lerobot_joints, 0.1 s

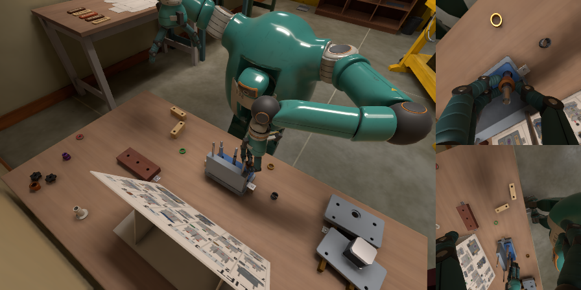R joints 120 85 -69 122 -54 102 82, 315 -225 338, 1 0 -100, -98 22 -1, 126, tips 0 -90 136, 12 89 137, -12 89 137. L joints 94 62 -79 118 -87 82 126, 396 147 105, 0 0 -100, 65 76 0, 19, tips 0 18 146, 12 -20 147, -12 -17 146. Torso joints 474. Base. Camera 821 271 682, -56 -34 -75, -57 82 6
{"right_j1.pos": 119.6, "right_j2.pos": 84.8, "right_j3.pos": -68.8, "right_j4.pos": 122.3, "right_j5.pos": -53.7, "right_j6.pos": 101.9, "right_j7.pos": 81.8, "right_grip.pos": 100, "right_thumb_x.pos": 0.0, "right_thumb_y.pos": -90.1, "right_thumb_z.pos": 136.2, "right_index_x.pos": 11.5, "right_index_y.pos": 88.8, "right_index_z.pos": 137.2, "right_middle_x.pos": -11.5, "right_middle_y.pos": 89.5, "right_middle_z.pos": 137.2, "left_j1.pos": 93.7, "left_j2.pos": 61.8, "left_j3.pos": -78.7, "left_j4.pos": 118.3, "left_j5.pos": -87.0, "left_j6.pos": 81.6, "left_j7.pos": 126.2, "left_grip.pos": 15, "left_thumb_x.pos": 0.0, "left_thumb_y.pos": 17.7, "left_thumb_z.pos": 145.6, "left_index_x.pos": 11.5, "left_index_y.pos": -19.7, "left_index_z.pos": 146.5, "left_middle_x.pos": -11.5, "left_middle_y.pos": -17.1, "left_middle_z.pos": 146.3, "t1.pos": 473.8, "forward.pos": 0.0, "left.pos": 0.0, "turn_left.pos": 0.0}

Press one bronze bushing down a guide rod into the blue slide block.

{"right_j1.pos": 119.6, "right_j2.pos": 84.8, "right_j3.pos": -68.8, "right_j4.pos": 122.3, "right_j5.pos": -53.7, "right_j6.pos": 101.9, "right_j7.pos": 81.8, "right_grip.pos": 100, "right_thumb_x.pos": 0.0, "right_thumb_y.pos": -90.5, "right_thumb_z.pos": 135.8, "right_index_x.pos": 11.5, "right_index_y.pos": 89.4, "right_index_z.pos": 136.5, "right_middle_x.pos": -11.5, "right_middle_y.pos": 89.4, "right_middle_z.pos": 137.3, "left_j1.pos": 91.8, "left_j2.pos": 61.1, "left_j3.pos": -79.7, "left_j4.pos": 118.4, "left_j5.pos": -89.5, "left_j6.pos": 80.2, "left_j7.pos": 126.6, "left_grip.pos": 4, "left_thumb_x.pos": 0.0, "left_thumb_y.pos": 10.6, "left_thumb_z.pos": 142.7, "left_index_x.pos": 11.5, "left_index_y.pos": -13.1, "left_index_z.pos": 144.6, "left_middle_x.pos": -11.5, "left_middle_y.pos": -12.4, "left_middle_z.pos": 145.0, "t1.pos": 473.8, "forward.pos": 0.1, "left.pos": -0.1, "turn_left.pos": 0.0}
